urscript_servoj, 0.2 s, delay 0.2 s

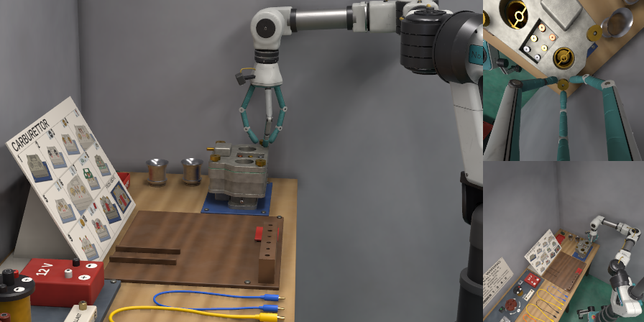R joints 88 133 -92 94 -91 85 -107, 77 -721 123, -2 -4 -100, -37 -93 5, 30, tips 0 -21 199, 19 11 199, -19 11 199. Torso joints 407. Base. Camera 1109 966 644, -48 -83 -28, -87 49 2
servoj([1.5310, 2.3146, -1.6106, 1.6408, -1.5933, 1.4779, -1.8675])
rq_move(211)
set_thumb([0.000, -0.021, 0.199])
set_index([0.019, 0.011, 0.199])
set_middle([-0.019, 0.011, 0.199])
set_torso([0.407])
set_base([0.000, 0.000, 0.0000])

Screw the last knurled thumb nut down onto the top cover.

servoj([1.5098, 2.3156, -1.6071, 1.6435, -1.5814, 1.4624, -2.8370])
rq_move(225)
set_thumb([0.000, -0.017, 0.199])
set_index([0.015, 0.009, 0.199])
set_middle([-0.015, 0.009, 0.199])
set_torso([0.404])
